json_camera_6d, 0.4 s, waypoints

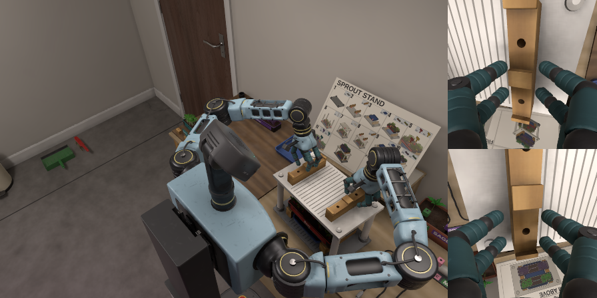R 450 155 1170, -3 58 81, -53 -70 48, 42, tips 18 -29 131, 19 29 131, -19 30 131, -19 -29 131. L 306 52 1282, 23 82 53, -49 -37 79, 35, tips 19 26 131, 19 -25 131, -19 -25 131, -19 25 131. Base. Camera 1254, -10 -71 -70
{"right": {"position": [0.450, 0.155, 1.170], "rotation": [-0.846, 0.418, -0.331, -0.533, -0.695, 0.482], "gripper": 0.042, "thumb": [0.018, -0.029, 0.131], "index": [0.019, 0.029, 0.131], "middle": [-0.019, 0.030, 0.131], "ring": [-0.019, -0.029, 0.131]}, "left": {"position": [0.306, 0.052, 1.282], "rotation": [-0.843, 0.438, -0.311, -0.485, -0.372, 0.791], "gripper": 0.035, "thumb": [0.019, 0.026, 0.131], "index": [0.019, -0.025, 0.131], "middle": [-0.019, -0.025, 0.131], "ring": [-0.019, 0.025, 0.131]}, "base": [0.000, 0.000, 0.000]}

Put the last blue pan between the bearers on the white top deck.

{"right": {"position": [0.444, 0.118, 1.134], "rotation": [-0.846, 0.418, -0.332, -0.533, -0.695, 0.483], "gripper": 0.041, "thumb": [0.018, -0.028, 0.130], "index": [0.019, 0.029, 0.131], "middle": [-0.019, 0.029, 0.131], "ring": [-0.019, -0.029, 0.131]}, "left": {"position": [0.277, -0.006, 1.317], "rotation": [-0.942, 0.315, -0.113, -0.267, -0.505, 0.821], "gripper": 0.013, "thumb": [0.019, 0.015, 0.129], "index": [0.019, -0.008, 0.127], "middle": [-0.019, -0.008, 0.127], "ring": [-0.019, 0.008, 0.127]}, "base": [0.000, 0.000, 0.000]}
